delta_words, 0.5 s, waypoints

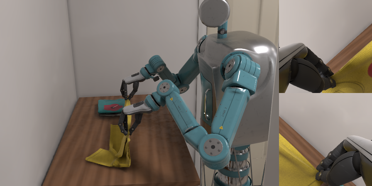R -80 522 1495, -28 96 -1, -96 -28 -4, 0, tips 15 36 125, 22 50 126, 6 50 126. L -64 523 1109, -28 96 -1, 96 28 4, 0, tips 16 -35 125, 21 -49 125, 5 -51 125. Base. Camera 683, -1 32 95, 100 3 0

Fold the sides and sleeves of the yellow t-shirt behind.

R right 49 down 49 away 3 tipleft 1t504531486i497479490m500490494 L right 49 down 49 away 2 tipleft 2t504467485i498520490m500510495 B500500500
